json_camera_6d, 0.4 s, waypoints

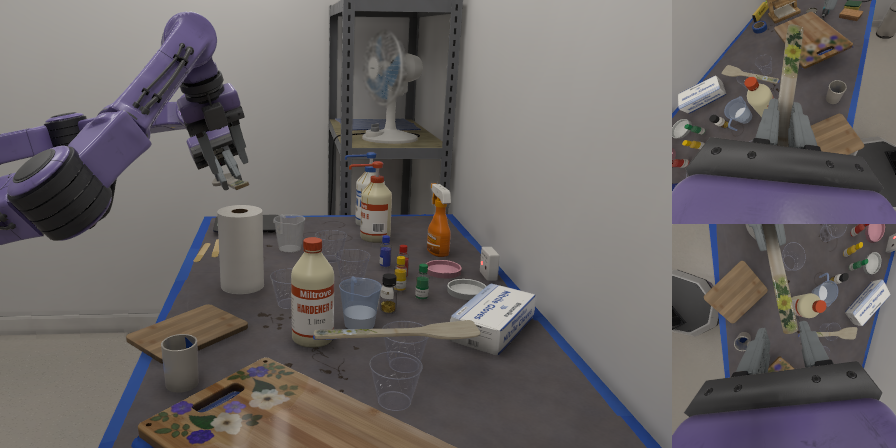R -188 -111 1054, 19 80 56, 92 -35 19, 43. L -209 -89 1206, 45 73 -52, -89 38 -23, 19. Camera 1391, 1 -95 -30
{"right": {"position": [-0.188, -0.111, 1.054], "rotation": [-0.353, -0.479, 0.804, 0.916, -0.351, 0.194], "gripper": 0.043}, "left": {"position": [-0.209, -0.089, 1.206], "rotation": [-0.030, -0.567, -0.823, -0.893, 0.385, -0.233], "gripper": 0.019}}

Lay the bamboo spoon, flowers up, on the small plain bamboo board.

{"right": {"position": [-0.176, -0.082, 1.083], "rotation": [-0.406, -0.451, 0.795, 0.892, -0.384, 0.237], "gripper": 0.043}, "left": {"position": [-0.209, -0.089, 1.206], "rotation": [-0.031, -0.569, -0.822, -0.893, 0.385, -0.233], "gripper": 0.000}}
